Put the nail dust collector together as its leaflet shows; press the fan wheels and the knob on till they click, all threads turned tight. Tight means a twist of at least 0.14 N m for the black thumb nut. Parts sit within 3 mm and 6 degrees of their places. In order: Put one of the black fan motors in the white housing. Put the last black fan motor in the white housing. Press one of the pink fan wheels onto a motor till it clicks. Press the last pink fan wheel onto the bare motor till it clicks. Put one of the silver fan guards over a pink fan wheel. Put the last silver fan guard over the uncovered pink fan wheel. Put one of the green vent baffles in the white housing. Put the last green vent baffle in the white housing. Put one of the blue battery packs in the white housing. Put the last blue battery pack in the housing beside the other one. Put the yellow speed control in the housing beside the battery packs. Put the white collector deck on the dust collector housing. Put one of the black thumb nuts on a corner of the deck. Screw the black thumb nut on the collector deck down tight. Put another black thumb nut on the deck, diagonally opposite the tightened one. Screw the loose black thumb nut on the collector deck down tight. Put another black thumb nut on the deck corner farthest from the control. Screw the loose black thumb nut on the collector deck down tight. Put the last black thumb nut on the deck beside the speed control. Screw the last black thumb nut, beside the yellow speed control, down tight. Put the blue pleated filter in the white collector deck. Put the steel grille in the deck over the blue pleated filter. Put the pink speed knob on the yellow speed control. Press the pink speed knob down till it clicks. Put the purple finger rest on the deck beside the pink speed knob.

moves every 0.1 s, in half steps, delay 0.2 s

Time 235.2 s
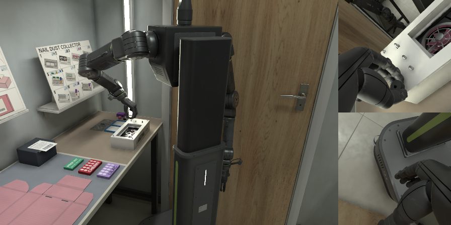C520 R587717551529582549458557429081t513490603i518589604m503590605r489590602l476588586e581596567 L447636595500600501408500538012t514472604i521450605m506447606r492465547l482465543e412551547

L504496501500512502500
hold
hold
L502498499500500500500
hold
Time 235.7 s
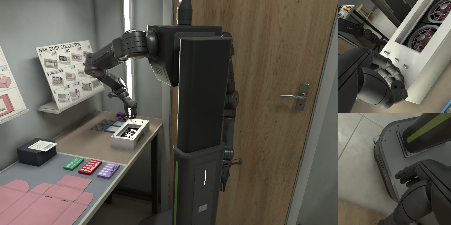C520 R587717551529582549458557429081t513490603i518589604m503590605r489590602l476588586e581596566 L447636595500600500415500552012t514473604i521450605m506447606r492465547l482465543e415551550

Lt495489497i498504499r500499500
L502498500
Lt496490497i499504499m499507497
Lt499496498i500502499m500503498
L504498501500496500500t501500500i500501500m500501500r500501500
L506498501500466500500t501501500i500499500m500499500
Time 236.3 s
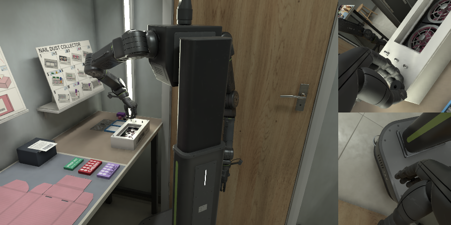C520 R587717551529582549458557429081t513490603i518589604m503590605r489590602l476588586e581596566 L446636595501600501415500552012t513472604i520449605m505446606r492464547l482465543e414552550

L504498499500424502500t500502500i500499500m500499500e462496453
L502498499498390501500t499502500i500498500m500498500
L501498496500374500500t499504500i500497500m500496500
L501498496500368498500e447478417
L501498496502366499500t500502500i500498499
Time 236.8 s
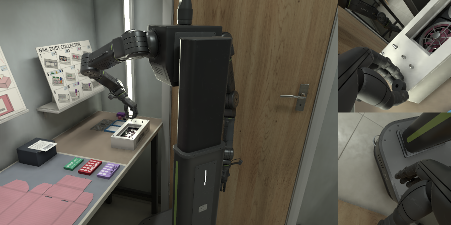C520 R588717551529582549458557429081t513490603i518589604m503590605r489590602l476588586e581596566 L447636595499600500401499513018t514476604i521446606m506444606r492465547l482465543e407551541

L503496497502388499500r500500501l500500501
L505496497503418497500e483446502
L505496497503444497500r500500501e497444530
L507498498501458496500t499500500i499499501m500501500r500501503l501502502e500456531
L507498496501464496500t499501500r500501504l500501502
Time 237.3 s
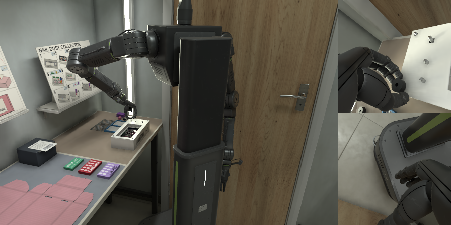C520 R588717551529582549458557429081t513490603i518589604m503590605r489590602l476588586e581596566 L447636595498600500422499438023t514478604i521444605m505441606r492465548l481465544e401541535

L507496496500464498500r500500502l501502503
L501498496500462500500r500500502
L497498497500444502500r500500502l501501502
L498500500500416502500
L496500501501388502500r500500502l500500502e535614410
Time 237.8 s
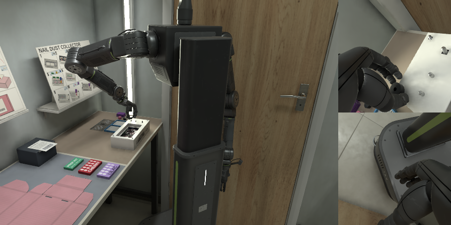C520 R587717551529582549458557429081t513490603i518589604m503590605r489590602l476588586e582596566 L448636595500600499441500419024t513479604i520443606m505442606r492466552l482467547e400549526

L493498502503370503500r500500502
L493496502505364503500
L497496503505362503500l500500501e569592497
L498498501503386503500r500500501
L502498500503426503500
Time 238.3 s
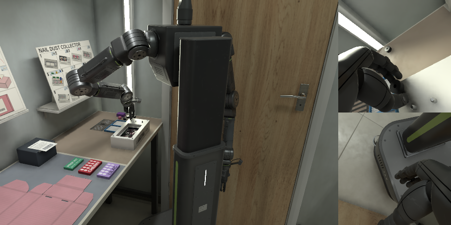C520 R588717551529582549458557429081t513490603i518589604m503590605r489590602l476588586e581596566 L448636595500600498518498402024t513479604i520443606m505442606r492466555l482468549e410570514

L502498499501466502500
hold
hold
hold
L503500497500502500500t499497500i500504500m500504500
